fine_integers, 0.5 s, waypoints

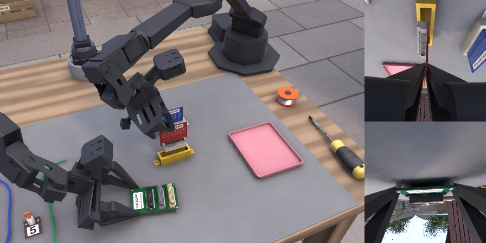R 491 41 17, 12 81 -57, -99 15 0, 59. L 396 144 97, -4 59 -80, -100 -6 0, 0. Camera 887 15 583, -70 22 -68, 29 96 0
49052,4090,1682,-14942,17419,7814,5894,39600,14419,9743,-19216,18017,6313,42

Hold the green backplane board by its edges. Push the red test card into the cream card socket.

49041,4076,1683,-14942,17419,7814,4894,41187,13866,11013,-15962,20448,5272,0
